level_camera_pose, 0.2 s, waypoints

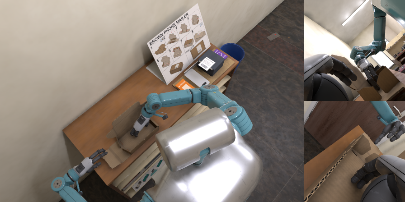R -133 1205 465, -8 100 6, -73 -2 -68, 65, tips 14 6 124, 21 86 126, 4 86 126. L -326 1162 300, 56 64 52, -47 76 -44, 72, tips 15 -3 125, 21 -90 126, 4 -90 125. Base. Camera 1223, -5 88 47, 100 6 0
R467801366492600506427498432065t500500500i500500500m500500500 L419791325556564552453576456072t500500500i500500500m500500500 B500500500

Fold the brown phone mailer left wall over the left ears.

R467805366492600505427497432064t500501500 L419791326556564552453576456072
